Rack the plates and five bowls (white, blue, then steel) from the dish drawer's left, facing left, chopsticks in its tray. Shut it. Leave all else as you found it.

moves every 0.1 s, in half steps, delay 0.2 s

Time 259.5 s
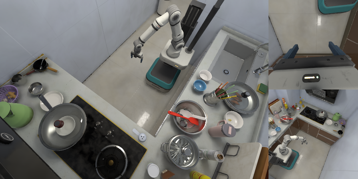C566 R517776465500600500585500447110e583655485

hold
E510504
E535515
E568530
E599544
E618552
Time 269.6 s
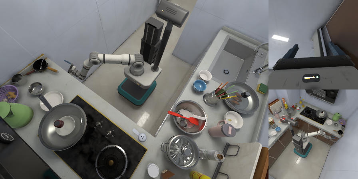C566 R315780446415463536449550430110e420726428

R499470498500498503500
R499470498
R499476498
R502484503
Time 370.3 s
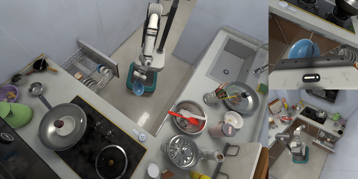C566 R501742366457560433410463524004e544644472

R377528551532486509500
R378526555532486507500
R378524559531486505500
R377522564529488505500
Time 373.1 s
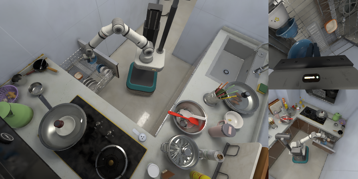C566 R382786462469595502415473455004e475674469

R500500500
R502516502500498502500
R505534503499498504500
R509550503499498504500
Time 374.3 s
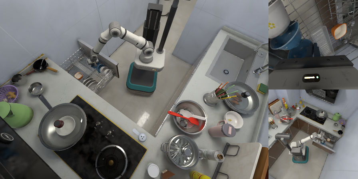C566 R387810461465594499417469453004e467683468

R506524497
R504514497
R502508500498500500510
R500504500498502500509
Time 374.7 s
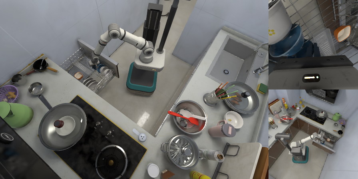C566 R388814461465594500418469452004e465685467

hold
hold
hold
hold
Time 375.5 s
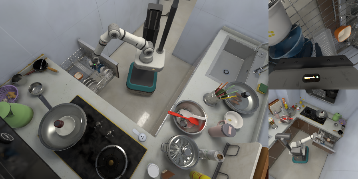C566 R389813460465594499417469453013e466684468

R521416492
R513392480
R504378467
R498370454494502499500
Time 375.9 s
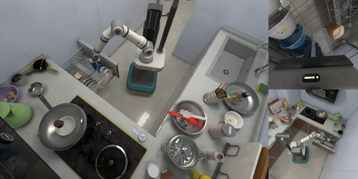C566 R392796458465594499417469453013e476672467

R499374447484508501500
R500390439465522508500
R497406434449536513500
R484420444442544516500
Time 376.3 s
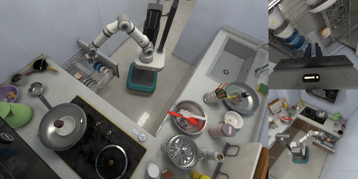C566 R392769447462592490415461465013e490661467

R473430460445548520503
R468436481450548519500
R468436491458546517500
R468440501464544516500
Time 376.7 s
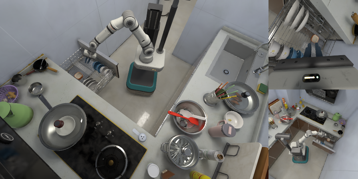C566 R387752438441576471419444519016e497656469

R468440505466542514500
R469442511467542512500
R472442513469542509500
R476444514469544507500
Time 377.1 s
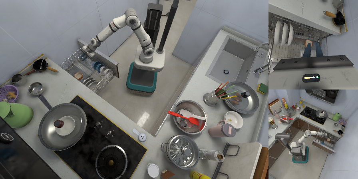C566 R381741439427564475434446552016e502654469

R478448514468542505503
R484454511470538503500
R487460508472536501500
R490462504471534497500
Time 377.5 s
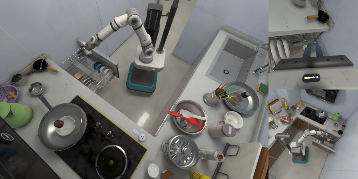C566 R376730442418556485457459580019e505653469

R493462495468534493500
R498460486464534490500
R502462475461532488500
R505468469464526490500
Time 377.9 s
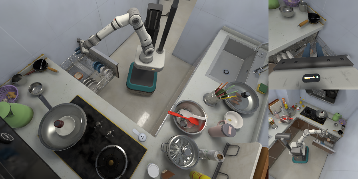C566 R375721441418557493481485597019e507652467

R505478471472518491500
R503486479483510493500
R500494490
hold
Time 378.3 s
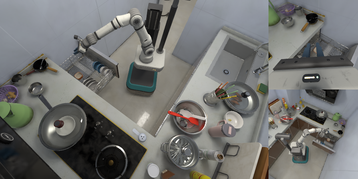C566 R376717436421561493492502600019e507652466

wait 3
B500500498
B502500490
B506500476
R500500500 B509500460
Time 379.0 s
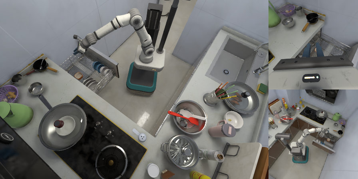C566 R376717436421561493493503600019e507652466

B511500444
R499500504 B513499429
B516498416
B518498405
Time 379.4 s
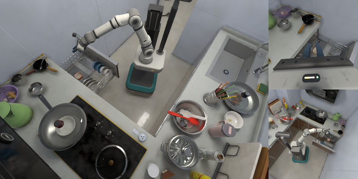C566 R371717446421561499501503600019e504652466

R500500500 B519497396
R501500502 B519497391
R499500503500502500500 B520496390
B519495394
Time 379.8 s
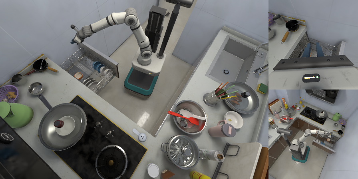C566 R364717476422561515521503598019e498652468

B518494400
B514494411
B512493423
R499500498 B510490440
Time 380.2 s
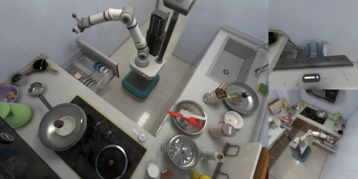C566 R363717512428561534544503590019e492652473

R496504496 B507491458
B503491472
R499502499500498500500
R498500496 B502490499
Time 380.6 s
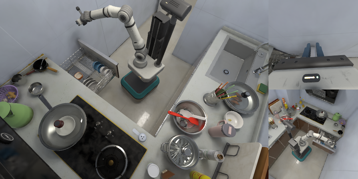C566 R368716534434561544557503582019e490652476

B507490512
R497502497 B511490531
R498502499 B515491553
R500500497 B519492575
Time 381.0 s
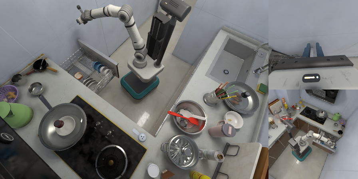C566 R367717534434561544557503582019e488652474

R497500494 B523492594
R499500496 B526493610
B527495623
R500500497 B527495631
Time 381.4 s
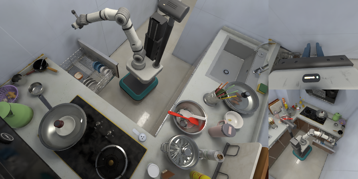C566 R354717504429561535546503589019e482652462

B527497633
R500498497 B527499629
B525499625
R499500503 B522501615
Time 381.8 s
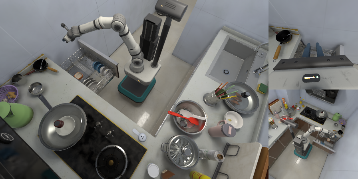C566 R343717461423561520528503596019e477652442

R501500502 B520504598
R502498499 B515503579
R497502509 B510505559
R501498504 B507507535
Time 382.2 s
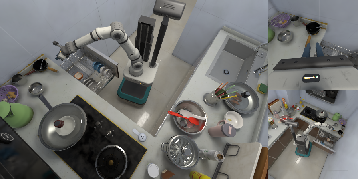C566 R342717412420561502505503600019e476652425

hold
R499502506
R500500502
hold
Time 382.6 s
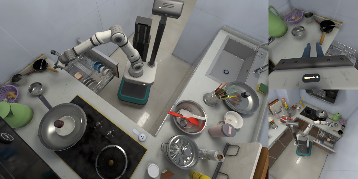C566 R344717398421561497498503600019e477652422

hold
hold
hold
hold
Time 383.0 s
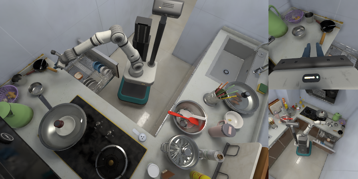C566 R344717398421561496498503600019e477652422

hold
hold
B500500500 E492500
E470501
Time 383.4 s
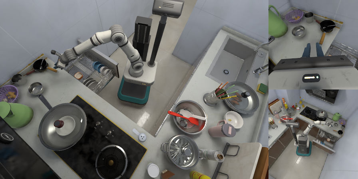C566 R344717398421561496498503600019e477652422

E437502
E403504
E378505
E365505
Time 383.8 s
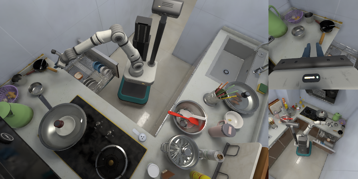C566 R344717399421561496497503600019e477652423

E368505
E386504
E417503
hold
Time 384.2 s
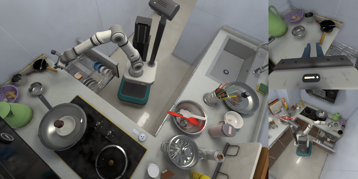C566 R344717398421561496498503600019e477652422

hold
hold
hold
hold
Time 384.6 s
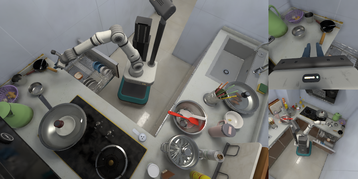C566 R344717398421561496498503600019e477652422

hold
hold
R485506495
R464514488
R437524479499500502500
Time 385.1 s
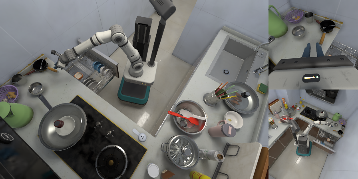C566 R343717398421561496498503600019e476652422

R418530473498500504500
R399538467498498505500
R386544461498498510500
R382544461497500512500
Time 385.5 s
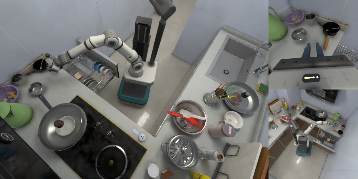C566 R323725392419558495497504600019e460662418

R387544459497500512500
R407550457497500512500
R434554456498498510500
R466546463497498507500
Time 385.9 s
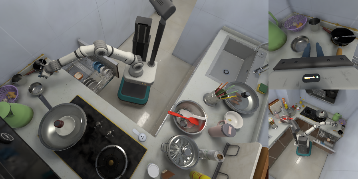C566 R303734384415553495497505600019e440681411

R488532477
R499516488
hold
hold
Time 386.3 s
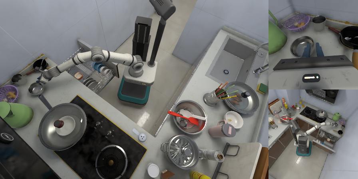C566 R298742378414550493496506600019e436688408

hold
R485508500
R467516501
R458526501
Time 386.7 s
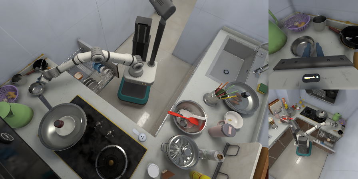C566 R296743378414550493496507600019e435690408

R460526502
R470526500
R483526499
R494514499
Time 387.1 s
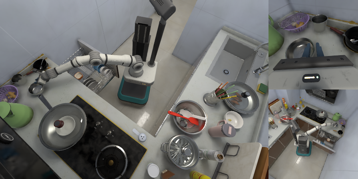C566 R289748378414550493496506600019e428702407

hold
hold
R501498498500500500481
hold
R500500500
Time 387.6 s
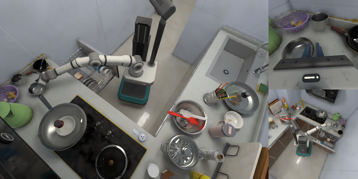C566 R288750378414550493496507600019e427704407

hold
hold
hold
hold
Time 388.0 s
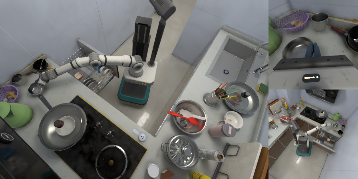C566 R288750378414550493496506600006e427704407

hold
R502480501
R506456501
R518426504
R530410507502500501500
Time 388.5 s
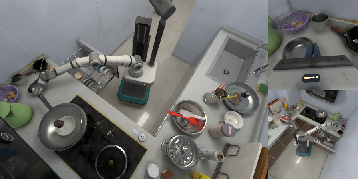C566 R289746378414550493496506600005e428702407

R539398521505500502500
R541398540514498504500
R542410573527494508500
R542426597540490509500
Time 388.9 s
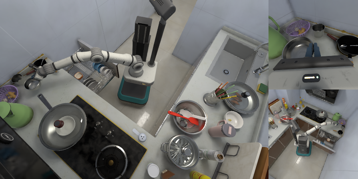C566 R297723385413548496494498600005e437686410

R548444610548486510500
R552458610552484510500
R555472598554482506500
R554484585551480503500
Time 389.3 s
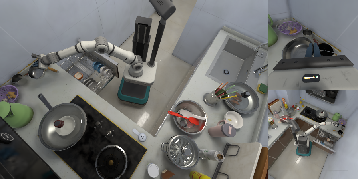C566 R306712405410543502486467593005e450669420

R555494574548476501500
R556504566546474499500
R558514558545474496500
R559522550545474496500
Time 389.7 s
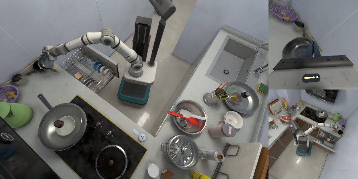C566 R318710422409541501472435571005e461660428

R559530545543472493500
R558538541542470490500
R559546539541470487500
R560552537540468485500
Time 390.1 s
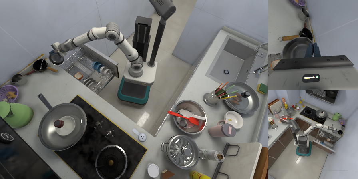C566 R332717433412547495454418534005e470655433

R560558537539468482500
R559564539537468479500
R562570543538464478500
R566578549540462474500
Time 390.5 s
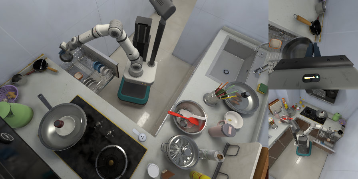C566 R344728440419559490441419502005e475652437

R573586558542460470500
R578594567541458466500
R569600572537460466500
R558604571532466468500
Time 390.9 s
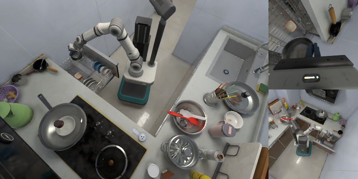C566 R359746452438577489431439461005e474653441

R542604564525474474500
R528602556517480481500
R512598542511488490500
R503592532507496494500
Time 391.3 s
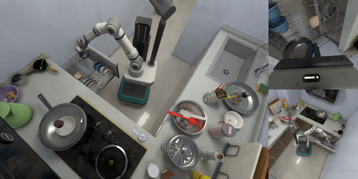C566 R369769466456590492432462437005e465659448

R499574522
R496550514500500500500
R498524505
hold
